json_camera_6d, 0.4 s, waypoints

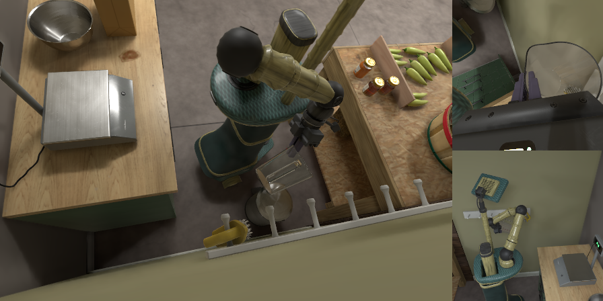R 219 6 821, -32 74 60, 27 68 -69, 6. Camera 1004, 15 -37 -92
{"arm": {"position": [0.219, 0.006, 0.821], "rotation": [0.910, 0.059, 0.410, 0.266, 0.675, -0.688], "gripper": 0.006}}

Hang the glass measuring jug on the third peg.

{"arm": {"position": [0.265, 0.083, 0.802], "rotation": [0.908, 0.055, 0.416, 0.276, 0.668, -0.691], "gripper": 0.000}}
